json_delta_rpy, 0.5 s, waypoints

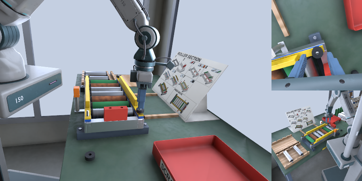R 578 13 121, 0 0 -100, 16 -99 0, 46. Base. Camera 601 -544 367, -7 94 -34, 99 11 9

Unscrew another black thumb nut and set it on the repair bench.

{"arm": {"position": {"x": 1.0, "y": 0.7, "z": -28.1}, "rotation": {"roll": -0.1, "pitch": -0.5, "yaw": -1.6}}}
